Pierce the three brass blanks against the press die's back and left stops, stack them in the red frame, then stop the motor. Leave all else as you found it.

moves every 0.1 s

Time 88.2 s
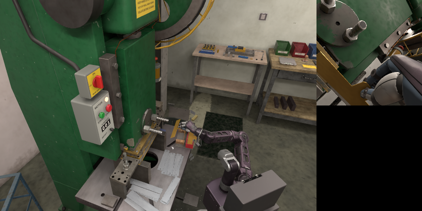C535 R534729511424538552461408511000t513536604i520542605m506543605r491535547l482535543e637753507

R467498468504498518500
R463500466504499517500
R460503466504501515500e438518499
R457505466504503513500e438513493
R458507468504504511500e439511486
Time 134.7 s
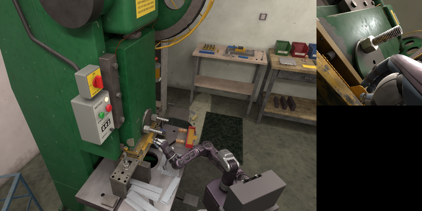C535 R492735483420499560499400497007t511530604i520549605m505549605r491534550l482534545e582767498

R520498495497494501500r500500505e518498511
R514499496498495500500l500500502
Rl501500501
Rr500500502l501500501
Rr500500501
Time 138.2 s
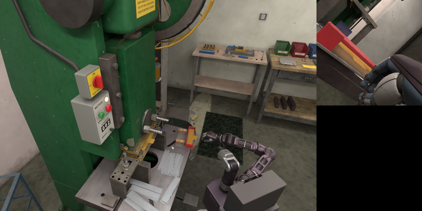C535 R587781532457583536431444547008t513529604i520549605m505550605r491534555l482533550e683769483

R505566498492504490500
R501566496493505490500e499511503
R498566493493505491500e494511508
R495565491493504492500
R493567490493504493500
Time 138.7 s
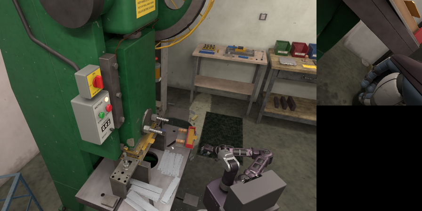C535 R588817528474593526428463559008t513529604i520549605m505550605r491534555l482533550e680776487

R491566488493505493500
R490565487493505493500
R488564486494505494500
R487564485494505494500e475532512
R487563484494505495500e473533509
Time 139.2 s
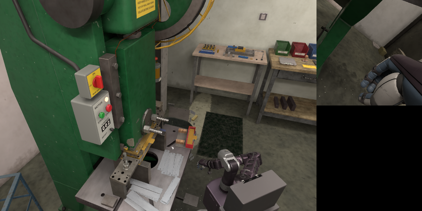C535 R583852521487598516430480569008t513529604i520549605m505550605r491534555l482533550e669792495

R486563483494505495500e473536505
R486564482494506495500e471539501
R485564481494506495500e470539498
R485563481494506496500e469539494
R485562480494506496500e469539489
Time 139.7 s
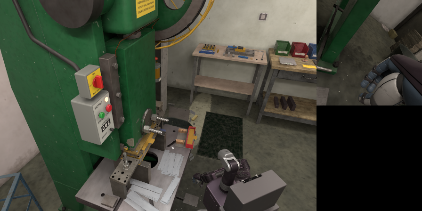C535 R576887511497600505437494577008t513529604i520549605m505550605r491534555l482533550e652813495

R485561479493507496500e468538485
R485562478493507497500e466537482
R486560479494507497500e466534479
R489555482495507498500e469530477
R492546487496506498500
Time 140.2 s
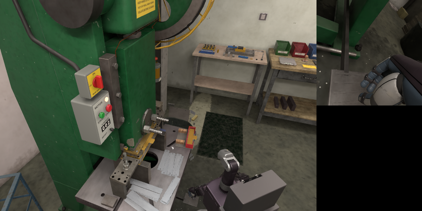C535 R569918499502600494448507585008t513529604i520549605m505550605r491534555l482533550e633832485

R495538492
R498530498
R500528500500500500500
R501530500i500503501
R502531499
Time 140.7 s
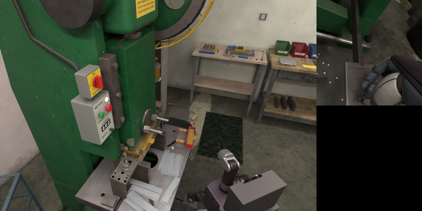C535 R567934498502600492450508586005t513529604i519546604m505548604r491534555l482533550e623839476

R503529498i501505502m501503502
R505521497i501506503
Ri501507503m501504502
R505510497i501508503m501505502
Ri501509503
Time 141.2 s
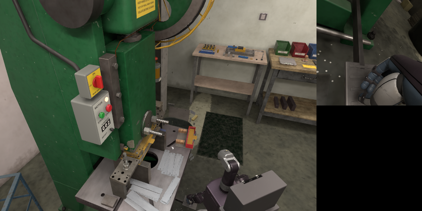C535 R566940498501600492450508586005t513529604i519546604m505548604r491534555l482533550e618842472

Ri502509503m500505502
Ri502510503m500505503
Ri502511503m500505503
Rt500497500i502514503m500508503
R504499498t500491500i502523502m500516502
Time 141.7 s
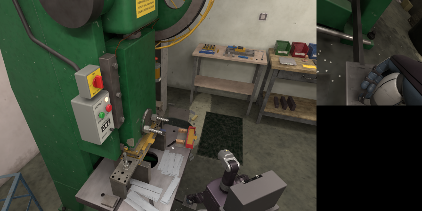C535 R566940498502600492450508586006t513529604i519547604m505549604r491534555l482533550e618842472

R504483498i502525502m500518502e521490519
R504470500i501525502m500518502e527484526
R502463502i501524502m500516503e526482525
R505455507501498500500i501518501m500511502e529477525
R509446515504495501500i501505500m500503501
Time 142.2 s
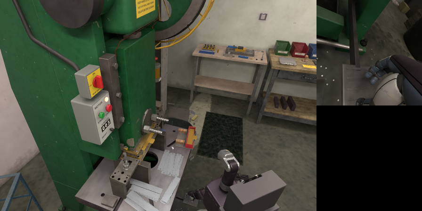C535 R568922498502600493449507586038t513520604i520573606m505569606r491534555l482533550e631834484

R512440521506493502500i500489500m500493499
R514437524506492502500i499485500m500490499e538462525
R515436523506492503500i499488500e537459522
R515436522506493503500e537459516
R515436521506493503500e536459510
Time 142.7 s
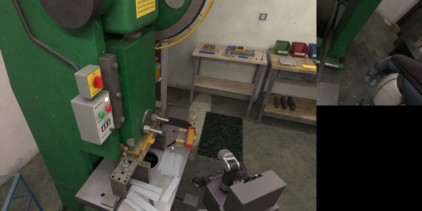C535 R575889510497600504438495579027t513520604i520560606m505560605r491534555l482533550e650815495

R515437520506493504500e535458506
R514436519507494505500e535458502
R514436518506494504500
R513436517506494504500
R512436517506495505500
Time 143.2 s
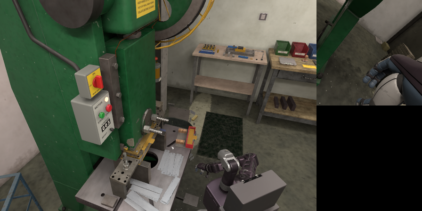C535 R583855520488598515431481569026t513520604i520559606m505559605r491534555l482533550e667793495

R511435516506495506500
R510436514506495506500e527466484
R509435514506495506500e524469483
R507436513506495506500e521474483
R505437511507495507500e517479484
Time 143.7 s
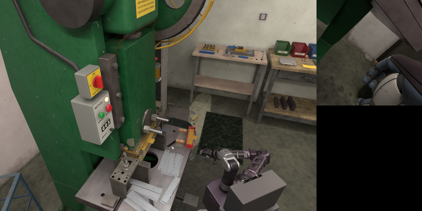C535 R588819528476594525428465560026t513520604i520559606m505559605r491534555l482533550e680777488

R503436509507496508500
R500435508507496508500
R496436506507496509500
R491435503508496510500
R487437499508496511500
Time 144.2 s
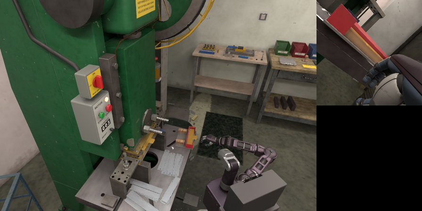C535 R587783532459584535431446548026t513520604i520559606m505559605r491534555l482533550e683769484

R481439495508496512500e493485504
R474442491509496512500
R467447487510496513500
R460452483510496514500
R454460478509497515500
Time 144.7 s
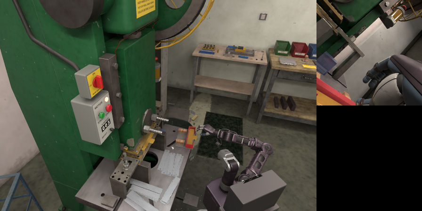C535 R572752526439566544442425532026t513520604i520559606m505559605r491534555l482533550e675761491

R450467474509498515500
R446474471509498515500e453500530
R444481469508498515500e444502529
R442486467508499515500e434505527
R443490466508499514500
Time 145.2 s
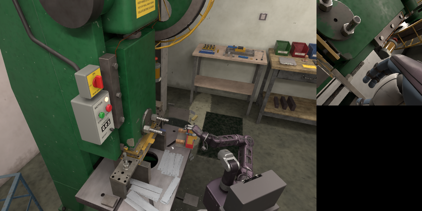C535 R543738511423539550464408517026t513520604i520559606m505559605r491534555l482533550e646760507

R443494465507499514500
R442497464506500514500e421513506
R442500464506501514500e422513497
R443502463506501513500e424514488
R451503467505501511500e437513484
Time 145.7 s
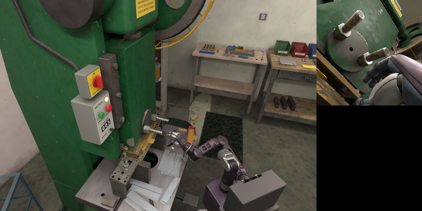C535 R512734491417513554488401506026t513520604i520559606m505559605r491534555l482533550e604766508

R460503473504500509500e451515483
R471502481503500507500e466515486
R478502486502500505500e476505488
R487502491502500503500e489497494
Re497496498
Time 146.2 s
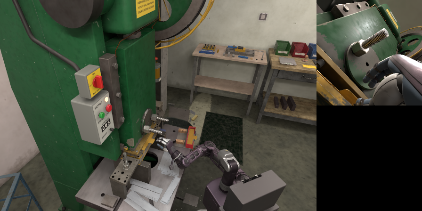C535 R498734481416500554500400500026t513520604i520559606m505559605r491534555l482533550e586770501

hold
R499502501
hold
hold
hold
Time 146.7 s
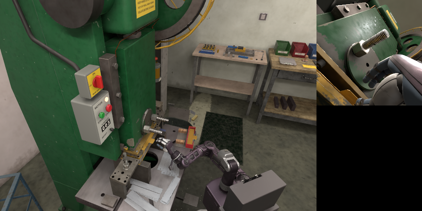C535 R498735481416500554500400500026t513520604i520559606m505559605r491534555l482533550e586770501

hold
hold
hold
hold
hold
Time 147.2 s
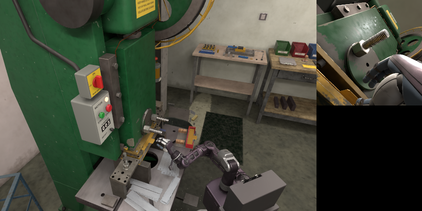C535 R498735481416500554500400500026t513520604i520559606m505559605r491534555l482533550e586770501

hold
hold
hold
hold
R492502504500497500500t500504500i500494500m500495500e504494502
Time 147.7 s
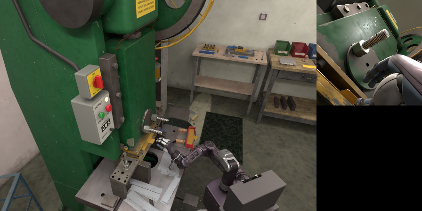C535 R498735481416500554500400500026t513520604i520559606m505559605r491534555l482533550e586770501

R485503508500494500500e505489502
R484503509500494500500t500504500i500493500m500495500e503485500
R485503507499496500500t500504500i500493500m500494500e502483499
R486501506t500504500i500493500m500495500
R486501505t500504500i500493500m500494500
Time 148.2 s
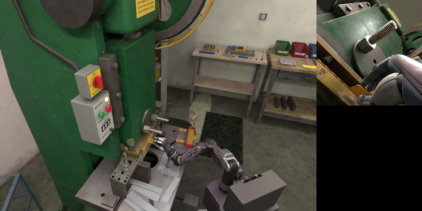C535 R491735484412500548501400500011t513526604i520549606m505551606r491534555l482533550e586764500

R491501503t500504500i500493499m500494500
R496501501t500504500m500494500
Rt500504500m500494499
Rt500504500i500499500
Rt500505500m500498500
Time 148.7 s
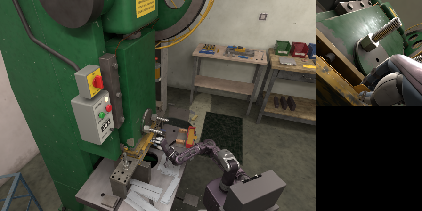C535 R489735485412500548501400500000t513531605i520543606m505543605r491534555l482533550e585764500

R500501500t501507497i499496498m500497498
R507499497t502521490i496488495m499490494r500500498l501500498
R516497494t505532480i495482490m498483488
R524494494500500498500t505534479i495481490m498483489r500500497
R529492498499500497500i496481489l501500498
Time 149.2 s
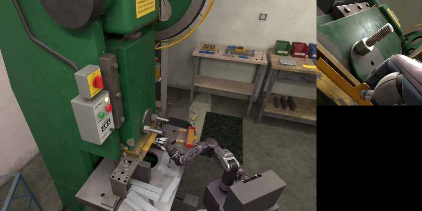C535 R495734483412501548499400500000t512535603i519542605m505542604r492534553l482533548e589763502

R537489506498500495500m498483489r500500498
R543487516498499493500i495482490r500500498l500500498
R547488522498499493500m498482488r500500498l500500498e558485514
R546492525497499493500e563486510
R544496528497498493500r500500498l500501498e566493506
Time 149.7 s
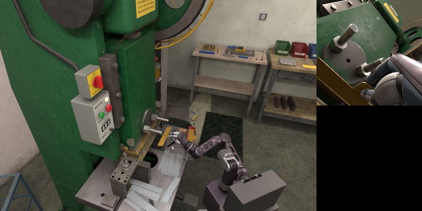C535 R519728491412513546488401505000t512535603i520542605m505542605r492534550l482533545e614757509

R544499531498498493500e568499501
R543504533498498493500e568504496
R541507533498498494500r500501498l500501499e565508491
R540510534498498495500e561512487
R539513535498498495500e557516484
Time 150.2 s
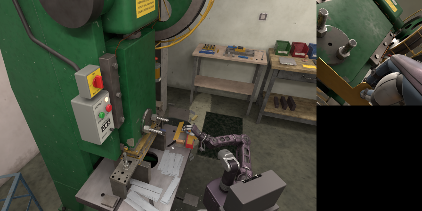C535 R542731508413524542477403507000t512535603i520542605m505542605r492534548l482535543e648760506

R537517536498498496500e550518482
R535521535499497496500
R533526534499497496500
R530529533499498497500r500501499
R525534529499498499500
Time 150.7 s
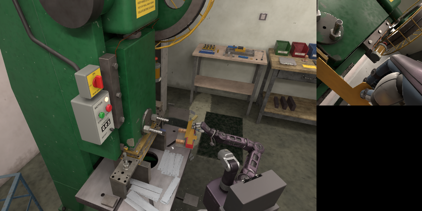C535 R562743526413531538470405509000t512535603i520542605m505542605r492535547l482535543e669771497

R520537524500498500500
R513534518500498500500
R506526511
R501514505
hold
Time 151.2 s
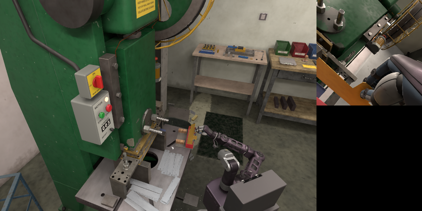C535 R569757533412531535470405508000t512535603i520542605m505542605r492535547l482535543e672787493

hold
hold
hold
hold
hold
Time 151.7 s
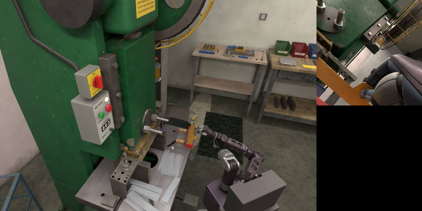C535 R569757533412531535470405508000t512535603i520542605m505542605r492535547l482535543e672787493

R498499500
hold
hold
hold
hold
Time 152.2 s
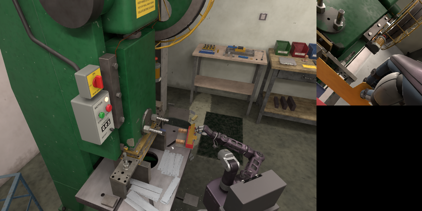C535 R569757533412531535470405508000t512535603i520542605m505542605r492535547l482535543e672787493

hold
hold
hold
hold
hold
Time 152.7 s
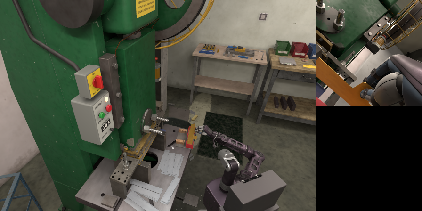C535 R569757533412531535470405508000t512535603i520542605m505542605r492535547l482535543e672787493

hold
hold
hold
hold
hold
